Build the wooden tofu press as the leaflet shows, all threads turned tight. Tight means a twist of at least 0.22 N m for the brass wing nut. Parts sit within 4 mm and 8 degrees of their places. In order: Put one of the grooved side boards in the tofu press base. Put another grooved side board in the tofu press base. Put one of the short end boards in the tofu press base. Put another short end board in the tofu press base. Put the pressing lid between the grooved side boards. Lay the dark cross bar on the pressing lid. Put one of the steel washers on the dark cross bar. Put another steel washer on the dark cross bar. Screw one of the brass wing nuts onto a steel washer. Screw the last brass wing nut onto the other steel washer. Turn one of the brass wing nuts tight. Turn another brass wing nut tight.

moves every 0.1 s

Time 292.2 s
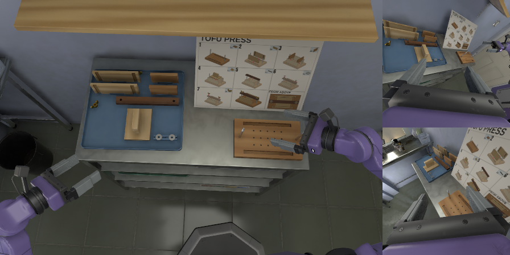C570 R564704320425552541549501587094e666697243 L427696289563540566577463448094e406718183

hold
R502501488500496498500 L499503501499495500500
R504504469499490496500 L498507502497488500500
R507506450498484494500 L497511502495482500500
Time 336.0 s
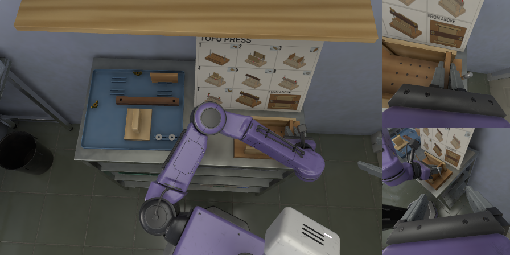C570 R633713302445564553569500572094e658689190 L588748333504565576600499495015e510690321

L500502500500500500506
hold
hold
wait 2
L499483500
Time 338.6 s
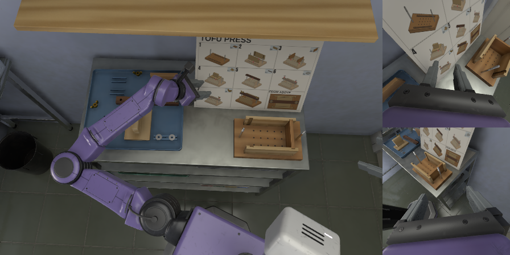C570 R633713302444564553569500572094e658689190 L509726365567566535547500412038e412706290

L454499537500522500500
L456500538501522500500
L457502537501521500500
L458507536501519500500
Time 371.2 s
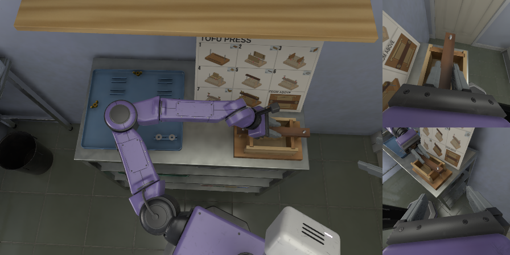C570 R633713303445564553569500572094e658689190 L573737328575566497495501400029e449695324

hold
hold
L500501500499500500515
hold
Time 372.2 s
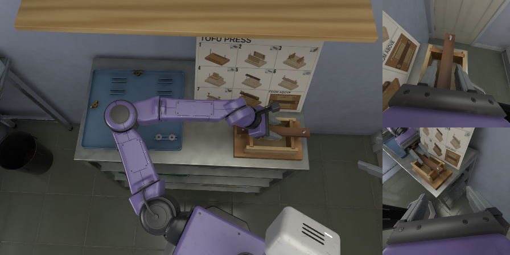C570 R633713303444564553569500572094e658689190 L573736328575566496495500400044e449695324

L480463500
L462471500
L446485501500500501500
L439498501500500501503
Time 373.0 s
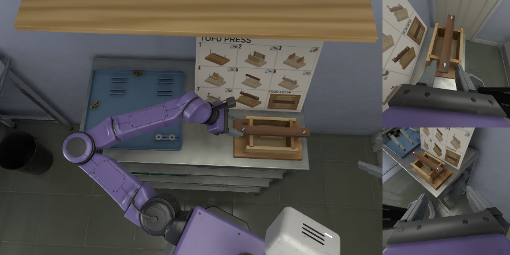C570 R633713302444564553569500572094e658689190 L540729329574567497495501400047e420701303

L437517501
L437516501500500502500
L437516501e477517444
L437516501e483513446
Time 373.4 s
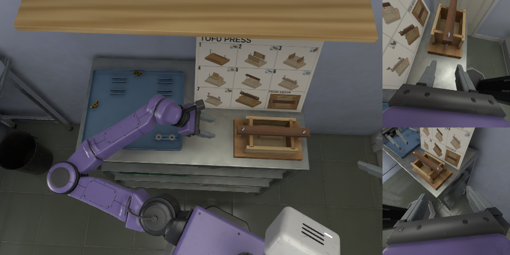C570 R633713302444564553569500572094e658689190 L514735330573568497495501400047e409709283

L437517501499500502500e487510448
L437517501e492508453
L438517501e495504457
L439518501
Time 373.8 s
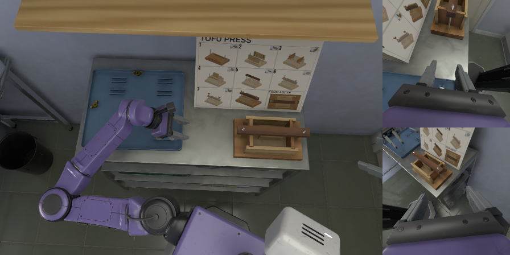C570 R633713302444564553569500572094e658689190 L492741330573569497496500400047e405712265

L442518501500500502500
L446520501
L455523500
L464526500
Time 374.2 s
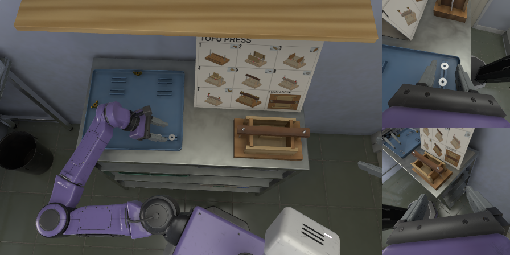C570 R633713302444564553569500572094e658689190 L474748331572569497496501400047e405713254

L478519500
L490510500
hold
hold
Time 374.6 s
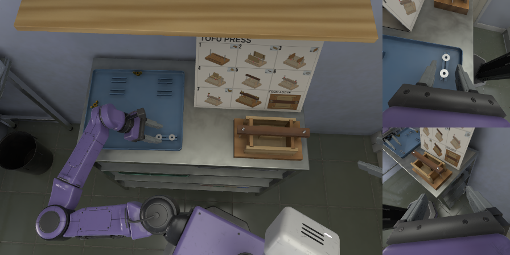C570 R633713302445564553569500572094e658689190 L470752331572570497496500400047e405713252

hold
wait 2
L500507500
L501513500
L501518500
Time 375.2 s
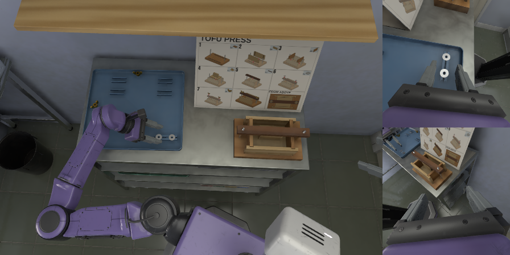C570 R633713302444564553569500572094e658689190 L470754331571570497496500400047e405713252

L501518501
L500513500
L500506500
hold
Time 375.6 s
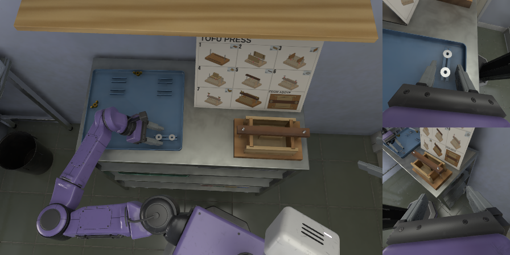C570 R633713303445564553569500572094e658689190 L470759331572570497496500400047e405713253

hold
L500500500500500500460
L500500500500500500460
L500500500500500500474
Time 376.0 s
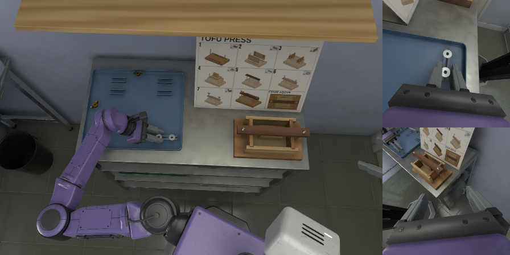C570 R633713302445564553569500572094e658689190 L470759331572570497496500400023e405713253

hold
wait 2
L504487500
L510474500e499495501
L525467500500499500500
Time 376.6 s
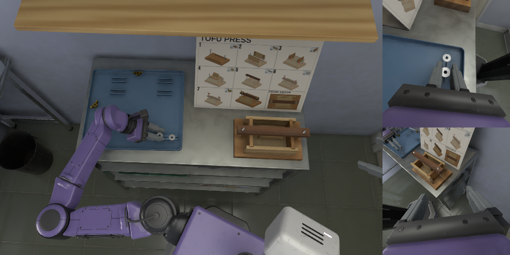C570 R633713303445564553569500572094e658689190 L472753331571570497496500400023e405713253

L541469499
L552473499500499500500
L556476500500498500500
L557479500
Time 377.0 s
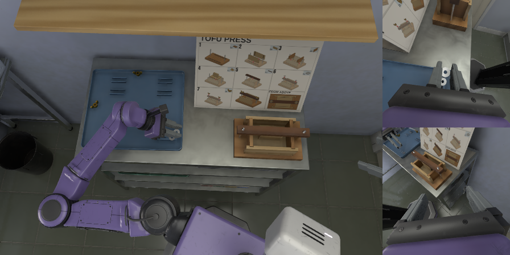C570 R633713302445564553569500572094e658689190 L490743331571571498497500400023e405713260

L557480499500498499500
L557480499
L558480499500498499500
L558481500
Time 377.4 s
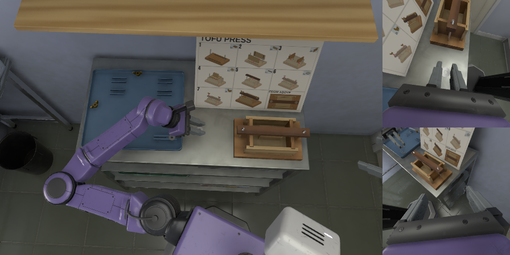C570 R633713302445564553569500572094e658689190 L508737330571570499499500400023e407711276

L558481500500498499500
L557482500
L555483499
L553485499501498500500
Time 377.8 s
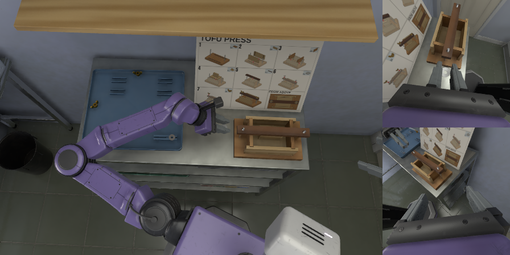C570 R633713302445564553569500572094e658689190 L531730330571570500500499400023e415704295

L550489500
L541499500
L530509500500499499500
L516510501
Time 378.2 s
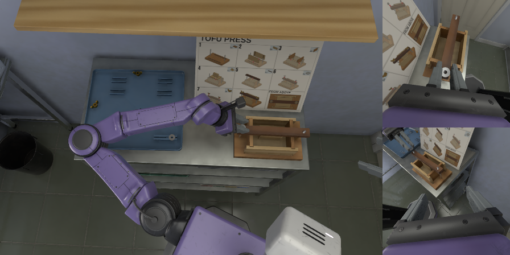C570 R633713302445564553569500572094e658689190 L546730329571571501502500400023e425699307

hold
hold
hold
hold
L500501500
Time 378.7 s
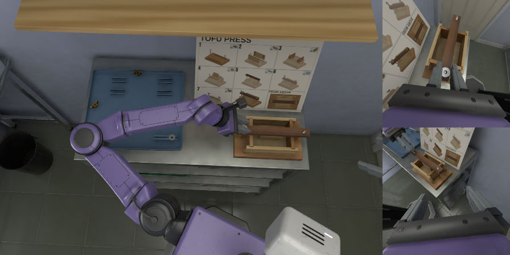C570 R633713302444564553569500572094e658689190 L546731330571570502503500400023e426698308

Le501504501
hold
hold
hold
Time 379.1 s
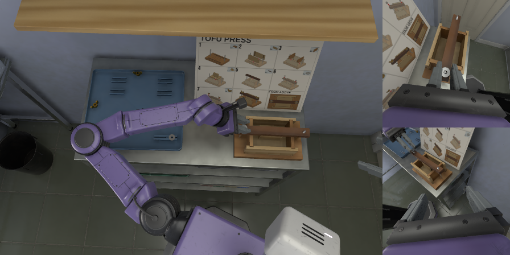C570 R633713302444564553569500572094e658689190 L546731330571570502502500400023e426699309

hold
L500501500
L500502500
L500503500
L500503500
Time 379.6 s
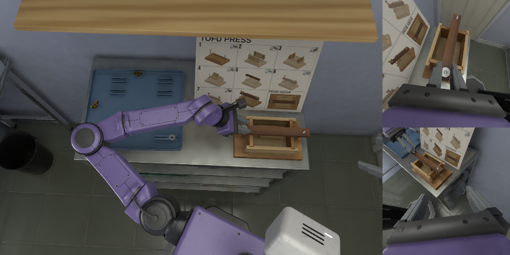C570 R633713302445564553569500572094e658689190 L546732330571570502503500400023e426700309

L500505500
L500506500
L500505500
hold
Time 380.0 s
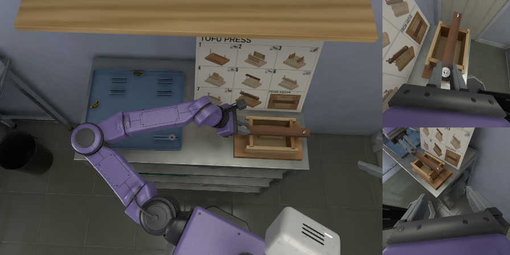C570 R633713302445564553569500572094e658689190 L546734330571570502502500400023e426700309

hold
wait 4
L500500500500500500515
hold
hold
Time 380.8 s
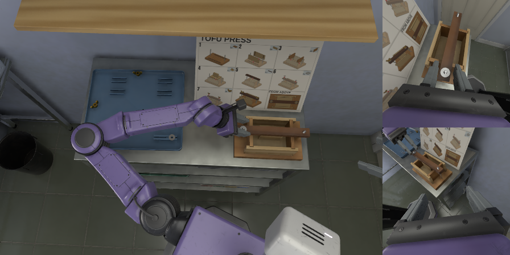C570 R633713302444564553569500572094e658689190 L546734330571570502503500400038e426700309

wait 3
L491492500
L479486500
L461490500500501499500
L448502500500502499500
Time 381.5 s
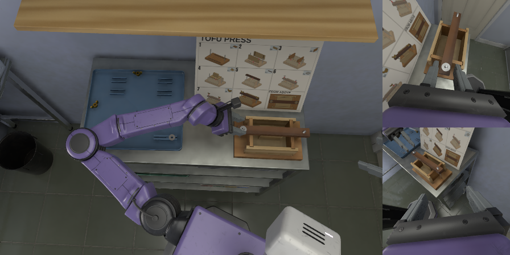C570 R633713303444564553569500572094e658689190 L540730330571570502502500400038e421701303

L440513500500502499500
L438518500500502499508
L439520499
L439521499499503500500
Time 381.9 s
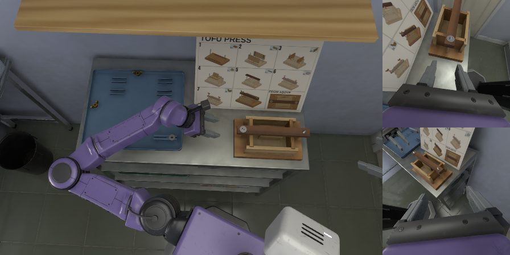C570 R633713303444564553569500572094e658689190 L521735330573569501500500400046e409709283

L440521500499503500500e486510447
L441521500
L443522500500502500500
L447523500500502500500
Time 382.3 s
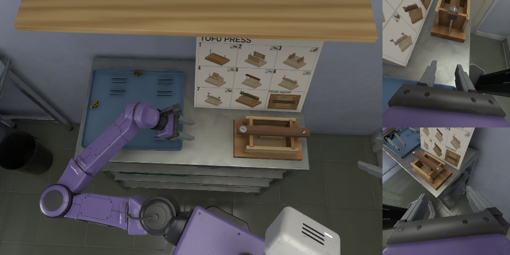C570 R633713302444564553569500572094e658689190 L497743330573568498498500400046e405712265

L454524500
L463524500499501500500
L477517500
L489509500
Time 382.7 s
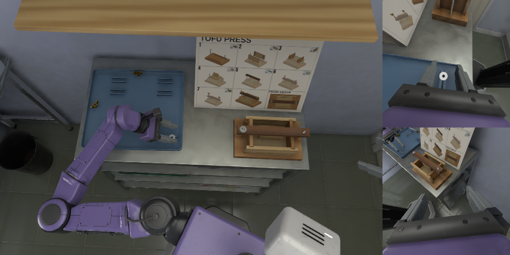C570 R633713302444564553569500572094e658689190 L483751330574567497496500400046e405713257

hold
hold
hold
hold
hold
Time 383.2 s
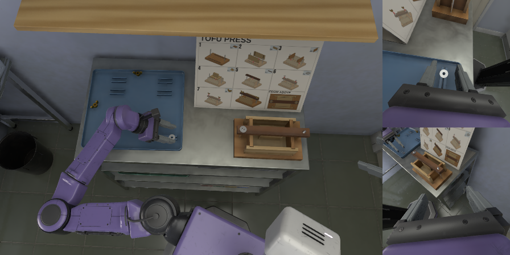C570 R633713302445564553569500572094e658689190 L482751330573568497496500400046e405713256

L500507500
L501514501
L501519501
L501518501e499496502
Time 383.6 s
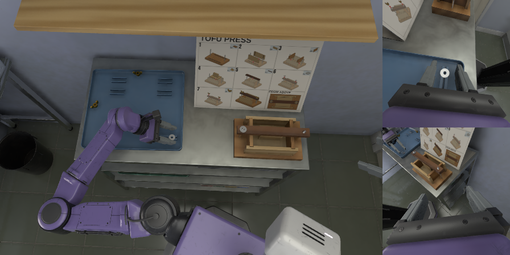C570 R633713302445564553569500572094e658689190 L483756330574568497496500400046e405713257

L500512500e500498502
Le500499501
L500501500501500500500
hold
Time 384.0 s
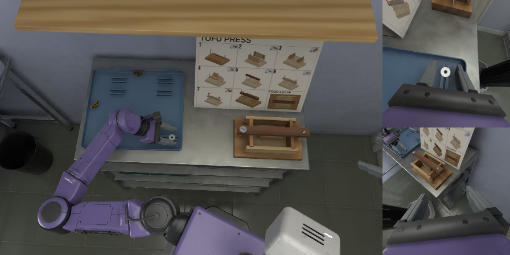C570 R633713302444564553569500572094e658689190 L483758330573568497496500400046e405713257

L500500500500500500460
L500500500500500500460
L500499500500500500460
hold
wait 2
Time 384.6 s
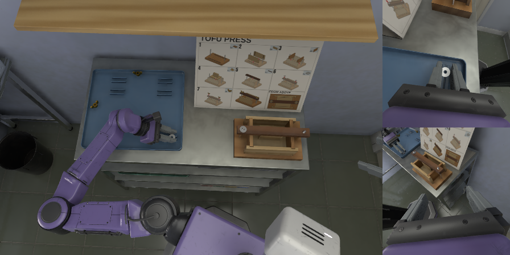C570 R633713302445564553569500572094e658689190 L483758330573568497496500400023e405713257

L500500500500500500477
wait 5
L501484500
L505468499
L516455499
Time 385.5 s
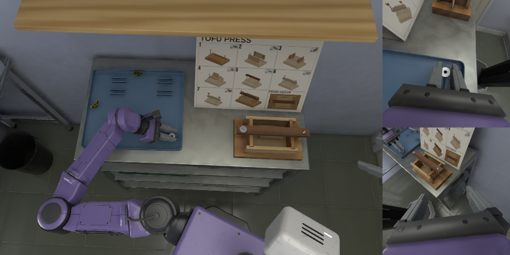C570 R633713303445564553569500572094e658689190 L483753330573568497496500400023e405713257

L530453499
L544458499500499500500e501497528
L553466499e502493536
L559476499500498499500
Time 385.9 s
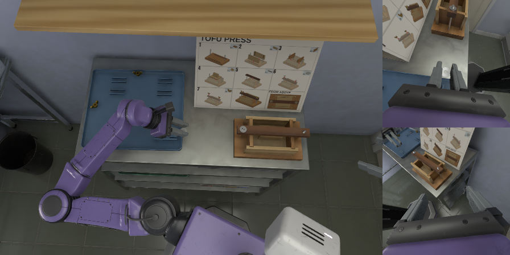C570 R633713302445564553569500572094e658689190 L497738330573569498497500400023e406712266

L562481498500498499500
L563484498500498499500
L563485498500498499500
L564486499500498499500
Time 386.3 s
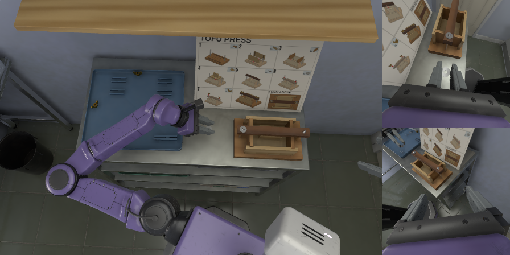C570 R633713302445564553569500572094e658689190 L519732329573568499499500400023e410708284

L564486499501498499500
L564486499501498499500
L564486498501497499500
L564486499
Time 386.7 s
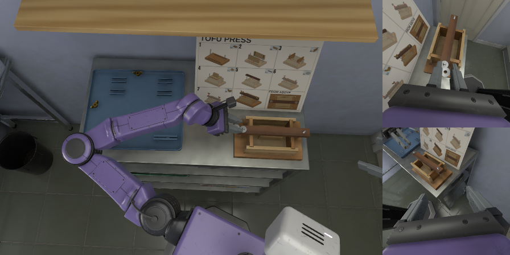C570 R633713302445564553569500572094e658689190 L542727329573568501501500400023e422700304

L564486499500498499500
L564486499500498499500e553480540
L563486499e557483535
L563487499501498499500
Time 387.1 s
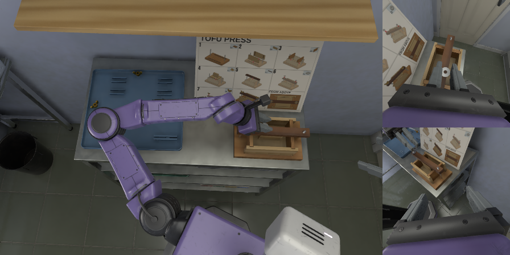C570 R633713303445564553569500572094e658689190 L565722328573568502503499400023e441692320

L562488499501497499500
L561493499
L558499499
L551511500500498499500
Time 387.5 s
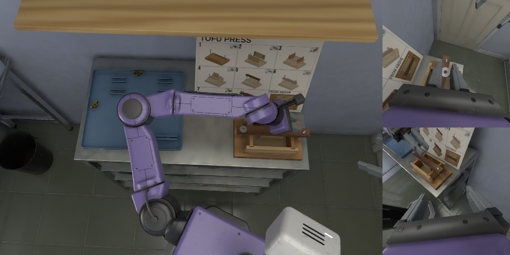C570 R633713302445564553569500572094e658689190 L584719327573568504506500400023e463687327

L541522501
L526531501
L513533501
L503524502
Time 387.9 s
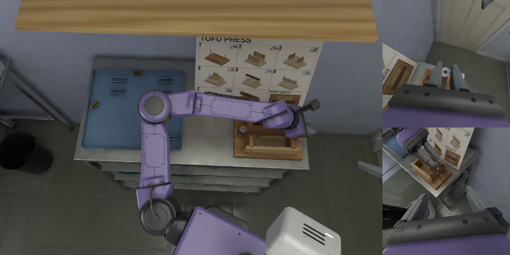C570 R633713302445564553569500572094e658689190 L598728327574568505507500400023e474689329

L500512501
hold
hold
hold
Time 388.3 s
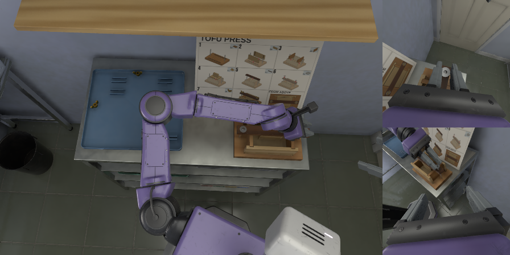C570 R633713302444564553569500572094e658689190 L598731327574567505507500400023e474690329

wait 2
L500501500
L501502500
hold
L500502500
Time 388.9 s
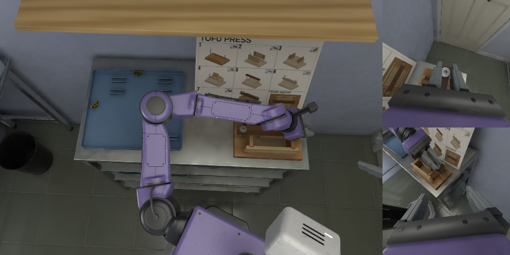C570 R633713302444564553569500572094e658689190 L599731327574567505507500400023e474691329

L500504500
L500506500
L500505500
hold
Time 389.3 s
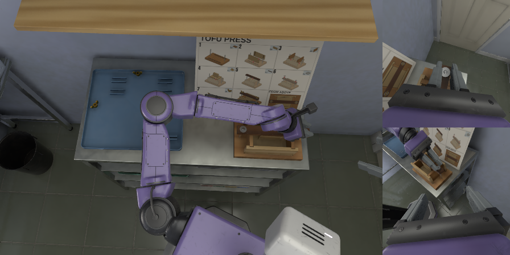C570 R633713302445564553569500572094e658689190 L599733327574567505507500400023e474691329

hold
hold
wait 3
L500500500500500500515
hold
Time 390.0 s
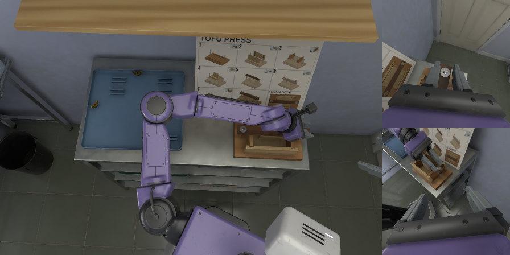C570 R633713302444564553569500572094e658689190 L599733327574567505507500400038e474691329

hold
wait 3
L496487501500497501500
L491475503499493501500
L483473506497487501500
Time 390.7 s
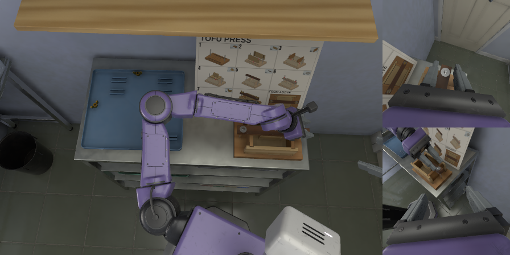C570 R633713303444564553569500572094e658689190 L598730328573568507511500401038e474689329

L476483508496482501500
L472494510495479502500
L470500510495478502516
L470503510495478502500
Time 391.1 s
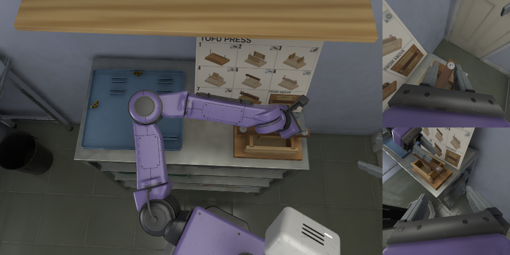C570 R633713302444564553569500572094e658689190 L588725331568570521534494406052e467684327

L470504510496478502500
L470504509496478502500
L470505509495477502500
L470505509495477502500
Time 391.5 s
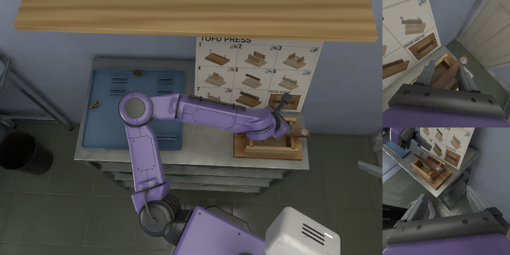C570 R633713302444564553569500572094e658689190 L577727334559573534559490420054e461682325

L470505509495478502500
L469505509495478502500
L469505509495478502500
L469505509495477503500
